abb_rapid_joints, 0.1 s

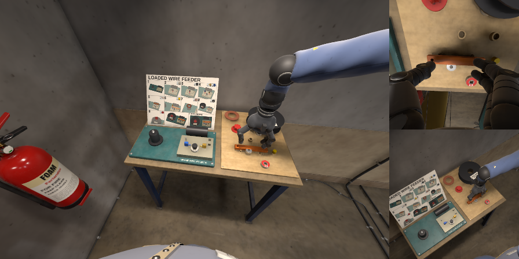R joints 120 39 -126 125 -64 10 -99, 627 -208 72, 0 0 -100, -1 -100 0, 85, tips 0 -54 177, 15 53 178, -15 53 178. Torso joints 606. Camera 136 5 615, 70 11 -71, 15 -99 -1
MoveAbsJ [120.1,39.1,-126.5,124.6,-63.9,9.9,-99.4], vmax, fine, tool0;
g_MoveTo 84.6;
Set_thumb [0.0,-54.3,176.8];
Set_index [15.2,52.7,178.3];
Set_middle [-15.2,52.9,178.4];
Set_torso [606.4];

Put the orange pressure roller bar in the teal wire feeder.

MoveAbsJ [119.0,39.4,-127.1,124.3,-63.5,8.3,-100.5], vmax, fine, tool0;
g_MoveTo 118.7;
Set_thumb [0.0,-73.8,176.8];
Set_index [15.2,72.2,178.3];
Set_middle [-15.2,72.3,178.4];
